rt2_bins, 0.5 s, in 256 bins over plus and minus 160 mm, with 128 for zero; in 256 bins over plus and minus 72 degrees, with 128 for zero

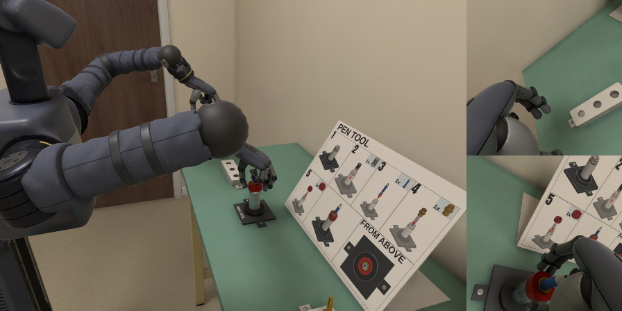R 558 -27 97, 0 -1 -100, 92 -40 0, 43, tips 15 18 125, 24 76 126, 6 76 126, -10 41 64, -22 39 58. L 489 284 217, 0 0 -100, -100 1 0, 50, tips 15 -14 124, 24 -79 126, 6 -79 125, -10 -40 66, -21 -39 59. Base. Camera 252 -759 564, 28 86 -43, 95 -31 1

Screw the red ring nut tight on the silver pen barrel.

0 128 128 128 128 128 220 142 128 128 128 128 128 128 128 128 128 128 128 128 128 128 128 128 128 128 128 128 128 121 128 128 128 128 128 128 128 128 128 128 128 128 128 128 128 128 128 128
